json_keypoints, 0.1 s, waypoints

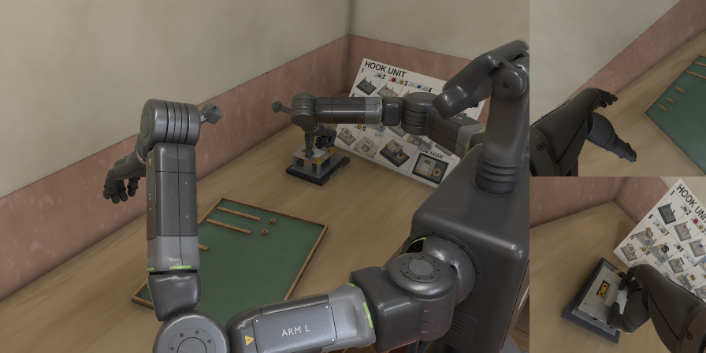R 584 -360 65, 1 -1 -100, 5 -100 1, 16, tips 17 25 106, 17 67 108, 6 45 63, -10 43 55, -22 42 50. L 480 333 325, 0 0 -100, -100 0 0, 96, tips 15 12 123, 21 -106 124, 4 -106 125, -13 -107 122, -28 -104 102. Base. Camera -126 750 845, 53 -65 -55, -78 -63 -1
{"right": {"points": [582.9, -359.0, 184.9, 582.9, -341.7, 64.8, 584.8, -377.5, 65.0], "thumb": [17.1, 25.4, 106.4], "index": [17.5, 67.3, 107.5], "middle": [6.4, 45.2, 62.8], "ring": [-10.1, 43.4, 55.5], "little": [-21.8, 41.8, 50.4]}, "left": {"points": [480.3, 333.6, 445.3, 422.2, 333.5, 325.4, 538.2, 333.4, 325.3], "thumb": [15.1, 12.0, 123.1], "index": [21.1, -105.7, 124.2], "middle": [4.0, -106.2, 125.3], "ring": [-12.5, -106.9, 121.5], "little": [-28.1, -104.4, 102.2]}, "base": [0.0, 0.0, 0.000]}

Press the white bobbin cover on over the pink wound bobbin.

{"right": {"points": [582.4, -358.8, 204.9, 582.9, -341.4, 84.8, 584.9, -377.8, 85.0], "thumb": [16.1, 25.0, 106.4], "index": [17.4, 67.4, 107.8], "middle": [6.4, 44.8, 64.3], "ring": [-10.1, 43.0, 56.4], "little": [-21.2, 41.4, 50.7]}, "left": {"points": [480.2, 333.3, 445.3, 422.0, 333.4, 325.3, 538.0, 333.5, 325.2]}}
